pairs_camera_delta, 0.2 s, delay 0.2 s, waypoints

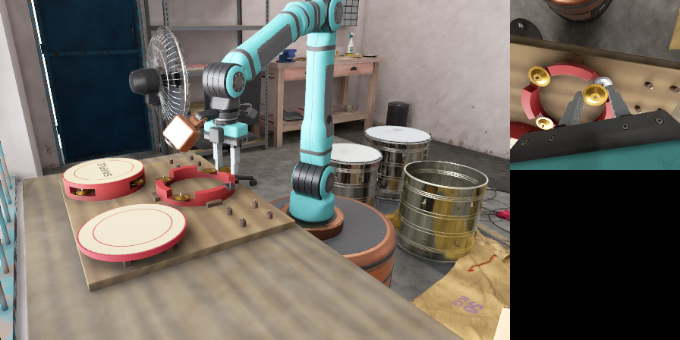R -74 -8 979, 0 93 36, 79 22 -57, 44. Camera 424, 0 -94 -35

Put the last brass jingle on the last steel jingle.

position x=+8 y=+19 z=-9 rotation rx=-0.5 ry=-0.3 rz=-0.6 grip=-4
